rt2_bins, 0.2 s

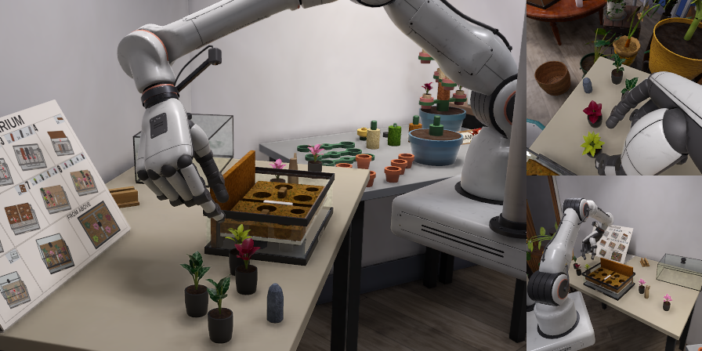R 308 509 130, -22 -45 -87, -62 75 -23, 19, tips 22 34 177, 30 98 178, 8 50 102, -13 48 93, -28 49 85. Base. Camera -567 1185 526, 71 -64 -30, -67 -74 0

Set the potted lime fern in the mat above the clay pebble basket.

0 128 129 120 136 141 135 219 128 128 128 128 128 128 128 129 127 128 128 128 128 128 128 128 128 128
